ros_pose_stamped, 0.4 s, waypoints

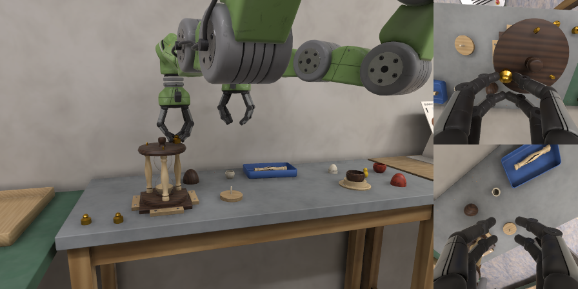R 592 -175 227, 0 1 -100, -82 -58 0, 32, tips 19 -24 146, 18 24 146, -18 24 146, -18 -23 146. L 630 34 188, 0 0 -100, 38 93 0, 18, tips 19 17 146, 18 -17 147, -18 -6 143, -18 7 143. Base. Camera -131 440 334, 79 -58 -20, -60 -80 -1
right_pose: {position: {x: 0.5924, y: -0.1751, z: 0.2271}, orientation: {x: -0.888, y: 0.460, z: 0.002, w: 0.004}}
right_gripper: {position: 0.0322}
right_thumb: {thumb_x: 0.0185, thumb_y: -0.0239, thumb_z: 0.1463}
right_index: {index_x: 0.0184, index_y: 0.0243, index_z: 0.1460}
right_middle: {middle_x: -0.0184, middle_y: 0.0235, middle_z: 0.1464}
right_ring: {ring_x: -0.0184, ring_y: -0.0234, ring_z: 0.1463}
left_pose: {position: {x: 0.6297, y: 0.0340, z: 0.1884}, orientation: {x: -0.191, y: -0.982, z: 0.001, w: 0.002}}
left_gripper: {position: 0.0179}
left_thumb: {thumb_x: 0.0185, thumb_y: 0.0166, thumb_z: 0.1464}
left_index: {index_x: 0.0184, index_y: -0.0173, index_z: 0.1465}
left_middle: {middle_x: -0.0184, middle_y: -0.0060, middle_z: 0.1430}
left_ring: {ring_x: -0.0184, ring_y: 0.0067, ring_z: 0.1427}
base: {forward: 0.0000, left: 0.0000, turn_left: 0.000}

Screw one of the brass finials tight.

right_pose: {position: {x: 0.5924, y: -0.1750, z: 0.2276}, orientation: {x: -0.891, y: 0.454, z: 0.002, w: 0.002}}
right_gripper: {position: 0.0323}
right_thumb: {thumb_x: 0.0185, thumb_y: -0.0246, thumb_z: 0.1464}
right_index: {index_x: 0.0184, index_y: 0.0242, index_z: 0.1460}
right_middle: {middle_x: -0.0184, middle_y: 0.0230, middle_z: 0.1463}
right_ring: {ring_x: -0.0184, ring_y: -0.0226, ring_z: 0.1462}
left_pose: {position: {x: 0.6198, y: 0.0239, z: 0.1886}, orientation: {x: -0.567, y: -0.824, z: 0.000, w: -0.001}}
left_gripper: {position: 0.0034}
left_thumb: {thumb_x: 0.0185, thumb_y: 0.0072, thumb_z: 0.1431}
left_index: {index_x: 0.0184, index_y: -0.0015, index_z: 0.1400}
left_middle: {middle_x: -0.0184, middle_y: -0.0026, middle_z: 0.1405}
left_ring: {ring_x: -0.0184, ring_y: 0.0026, ring_z: 0.1404}
base: {forward: -0.0003, left: 0.0004, turn_left: 0.000}
